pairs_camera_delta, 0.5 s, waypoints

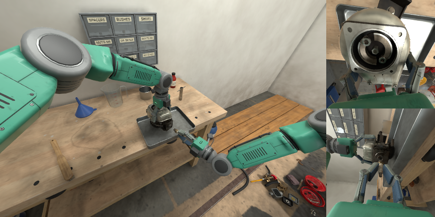R 88 128 592, -71 -45 54, -4 79 61, 12. L -8 39 645, -1 76 65, 71 -45 54, 104. Base. Head 0 40. Camera 1429, 0 -76 -64

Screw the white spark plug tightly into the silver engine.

R: position x=-11 y=-5 z=+9 rotation rx=+19.6 ry=+12.6 rz=-15.0 grip=-12 | L: position x=-1 y=+0 z=+1 rotation rx=-0.1 ry=+0.2 rz=-0.1 grip=-11 | base forward=+0 left=+0 turn_left=+0.0
